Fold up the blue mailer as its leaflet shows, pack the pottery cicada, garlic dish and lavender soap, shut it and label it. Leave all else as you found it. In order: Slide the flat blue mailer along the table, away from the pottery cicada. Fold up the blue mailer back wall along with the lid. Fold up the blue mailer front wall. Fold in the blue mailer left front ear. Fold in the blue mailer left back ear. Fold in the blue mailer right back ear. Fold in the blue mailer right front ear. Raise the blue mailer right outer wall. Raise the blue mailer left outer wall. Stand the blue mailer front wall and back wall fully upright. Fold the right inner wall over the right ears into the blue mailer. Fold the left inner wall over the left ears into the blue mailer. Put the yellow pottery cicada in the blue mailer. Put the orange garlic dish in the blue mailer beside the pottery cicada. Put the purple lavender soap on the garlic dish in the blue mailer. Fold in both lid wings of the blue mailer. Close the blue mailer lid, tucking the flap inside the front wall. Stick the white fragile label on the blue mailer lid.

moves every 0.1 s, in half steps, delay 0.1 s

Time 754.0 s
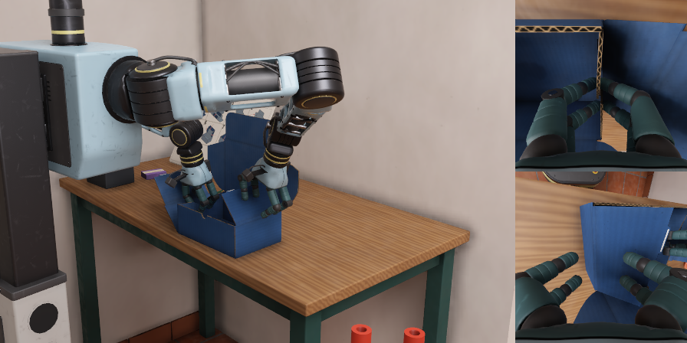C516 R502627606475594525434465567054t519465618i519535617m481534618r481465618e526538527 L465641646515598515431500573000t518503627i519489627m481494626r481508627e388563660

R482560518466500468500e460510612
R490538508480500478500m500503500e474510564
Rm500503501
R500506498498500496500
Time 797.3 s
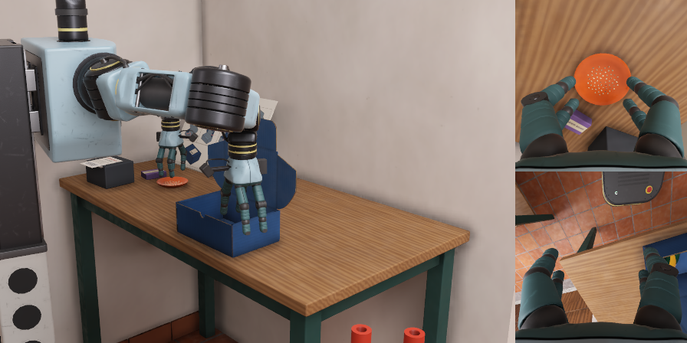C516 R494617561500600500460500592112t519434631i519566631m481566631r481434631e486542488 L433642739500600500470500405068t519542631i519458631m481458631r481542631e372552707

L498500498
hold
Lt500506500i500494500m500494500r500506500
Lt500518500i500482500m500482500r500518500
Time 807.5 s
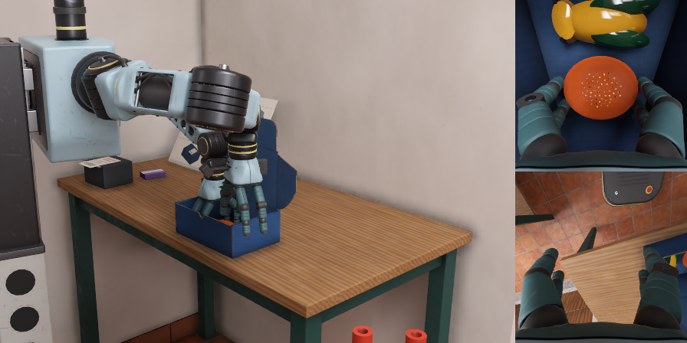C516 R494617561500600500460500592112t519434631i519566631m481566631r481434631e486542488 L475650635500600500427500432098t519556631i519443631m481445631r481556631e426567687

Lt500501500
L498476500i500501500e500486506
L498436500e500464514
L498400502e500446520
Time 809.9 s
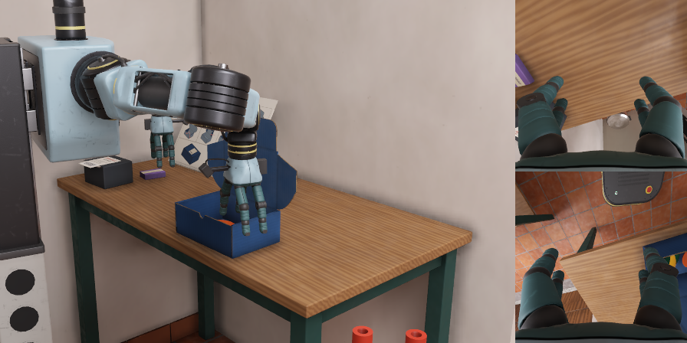C516 R494617561500600500460500592112t519434631i519566631m481566631r481434631e486542488 L430625714500600499534499406103t519560631i519441631m481440631r481560631e357547704

L450506648502444502500
L452506648502444500500
L452506648502444500500
L456516636504448500500
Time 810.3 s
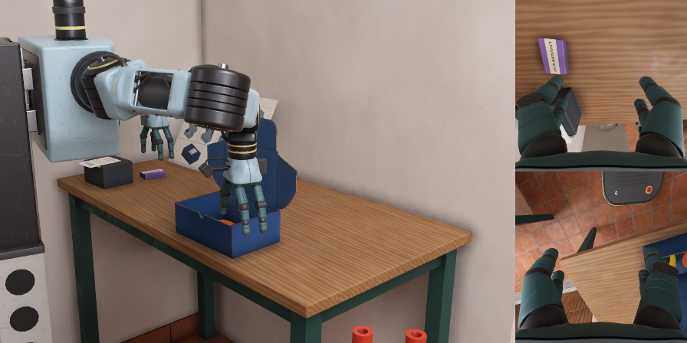C516 R494617561500600500460500592112t519434631i519566631m481566631r481434631e486542488 L422626740500600499562499422103t519560631i519441631m481440631r481560631e358547704

L462532614504458502500e558510516
L472558580504470502500
L484584548504482500500
L490584522
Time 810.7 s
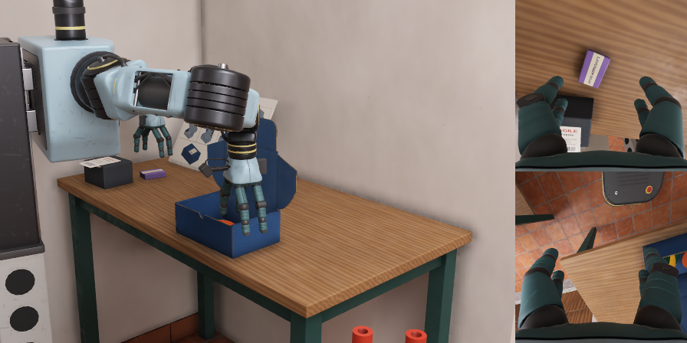C516 R494617561500600500460500592112t519434631i519566631m481566631r481434631e486542488 L415631760500600498580499440103t519560631i519441631m481440631r481560631e368550707

L494558506
hold
hold
hold
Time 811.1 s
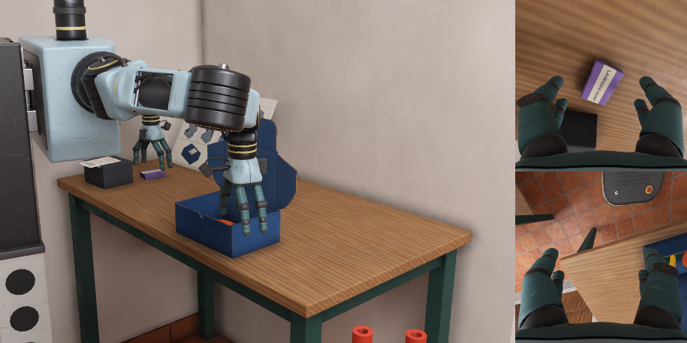C516 R494617561500600500460500592112t519434631i519566631m481566631r481434631e486542488 L414642763500600499583500444103t519560631i519441631m481440631r481560631e373554707

hold
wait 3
L500496496
hold
hold
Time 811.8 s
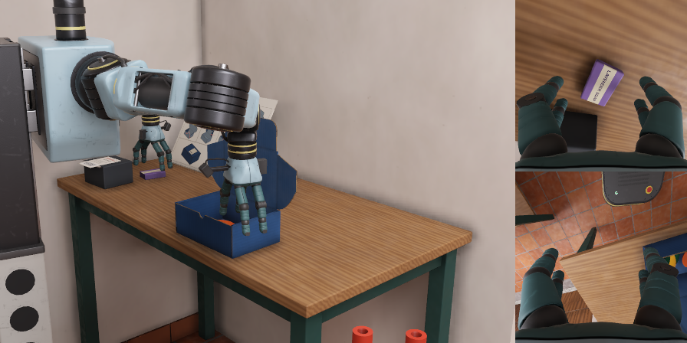C516 R494617561500600500460500592112t519434631i519566631m481566631r481434631e486542488 L414642763500600500582500443103t519560631i519441631m481440631r481560631e373554707

hold
Lt500494500i500507500m500506500r500494500
Lt500488500i500513500m500512500r500488500
Lt500488500i500513500m500512500r500488500
Lt500494500i500506500m500510500r500490500
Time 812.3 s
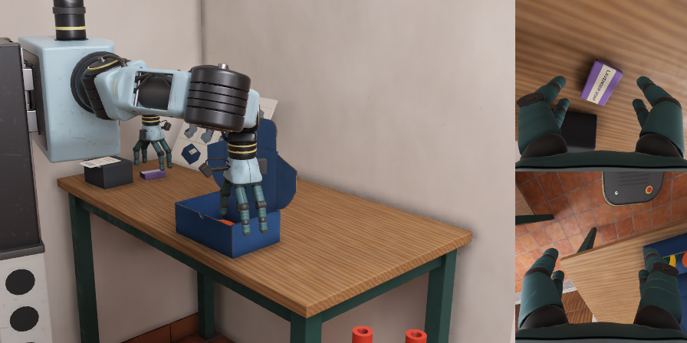C516 R494617561500600500460500592112t519434631i519566631m481566631r481434631e486542488 L414642762500600500582500443092t519554631i519446631m481445631r481555631e373553707

Lt500496500i500504500m500504500r500495500
Lt500499500i500503500r500498500
Lt500494500i500511500m500508500r500492500
Lt500498500i500504500m500504500r500496500
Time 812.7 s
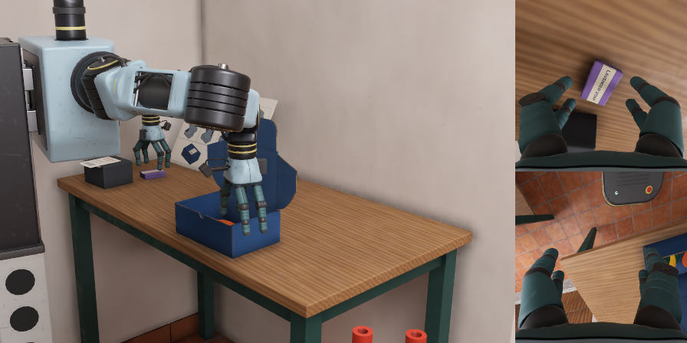C516 R494617561500600500460500592112t519434631i519566631m481566631r481434631e486542488 L414642762500600500582500443077t519547631i519454631m481453631r481546631e373553707

L498500496500504500500t500492500i500511500m500512500r500488500
L498504494500528500500t500501500i500496500m500498500r500503500
L496508492500552500500
L496520490500562500500i500493500
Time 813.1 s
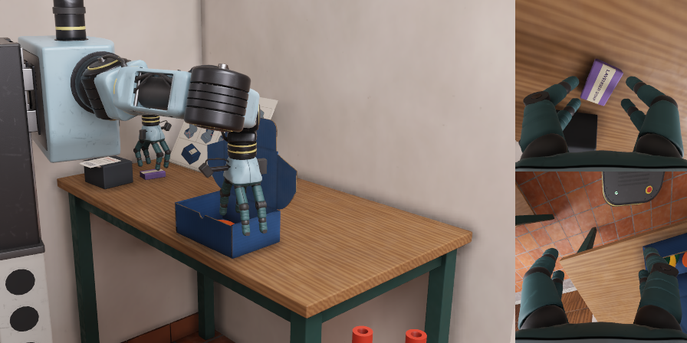C516 R494617561500600500460500592112t519434631i519566631m481566631r481434631e486542488 L414643762500600500580500440063t519541631i519462631m481461631r481539631e373553707

L496530492500558500500
L498538494500538500500
L498538496
L498526496
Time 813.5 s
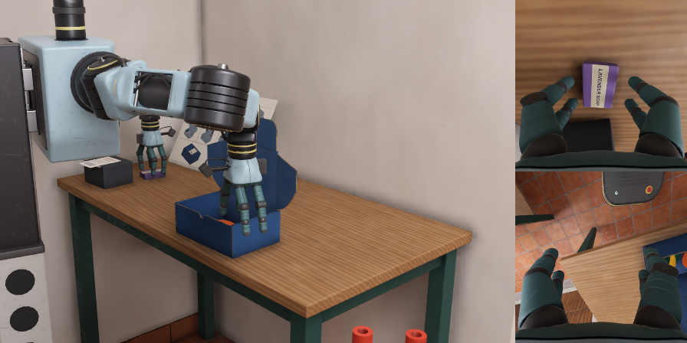C516 R494617561500600500460500592112t519434631i519566631m481566631r481434631e486542488 L414647761500600500556500417073t519545631i519455631m481456631r481545631e374555707

L498512498502502500500
hold
hold
hold
